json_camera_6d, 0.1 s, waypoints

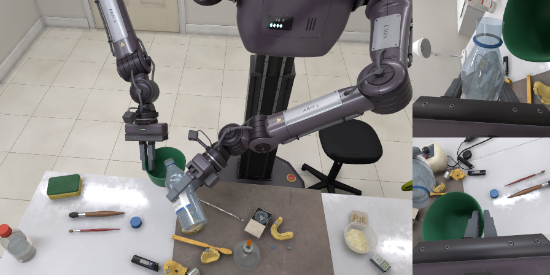R -164 80 951, 2 99 13, -97 -1 24, 9. L -76 152 845, -70 71 -9, 21 32 92, 57. Camera 913, 0 -66 -75
{"right": {"position": [-0.164, 0.080, 0.951], "rotation": [-0.244, 0.134, -0.960, -0.969, -0.013, 0.245], "gripper": 0.009}, "left": {"position": [-0.076, 0.152, 0.845], "rotation": [-0.680, -0.631, 0.374, 0.208, 0.323, 0.923], "gripper": 0.057}}

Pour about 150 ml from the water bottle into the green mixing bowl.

{"right": {"position": [-0.164, 0.080, 0.950], "rotation": [-0.244, 0.135, -0.960, -0.969, -0.014, 0.245], "gripper": 0.006}, "left": {"position": [-0.075, 0.152, 0.844], "rotation": [-0.682, -0.605, 0.412, 0.225, 0.362, 0.905], "gripper": 0.052}}
